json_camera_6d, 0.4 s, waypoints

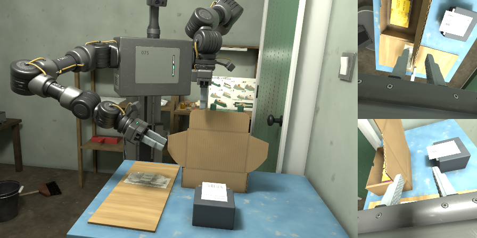R -60 84 988, 88 47 2, -10 24 -97, 56. L 83 -50 993, -5 97 25, -11 24 -96, 32. Base. Camera 1329, 5 -97 -24
{"right": {"position": [-0.060, 0.084, 0.988], "rotation": [0.464, -0.847, -0.258, -0.104, 0.237, -0.966], "gripper": 0.056}, "left": {"position": [0.083, -0.050, 0.993], "rotation": [0.992, 0.075, -0.097, -0.112, 0.240, -0.964], "gripper": 0.032}, "base": [0.000, 0.000, 0.000]}

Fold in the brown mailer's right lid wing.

{"right": {"position": [-0.037, 0.085, 0.992], "rotation": [0.465, -0.847, -0.259, -0.105, 0.237, -0.966], "gripper": 0.056}, "left": {"position": [0.080, -0.018, 1.001], "rotation": [0.992, 0.076, -0.096, -0.112, 0.240, -0.964], "gripper": 0.022}, "base": [0.000, 0.000, 0.000]}
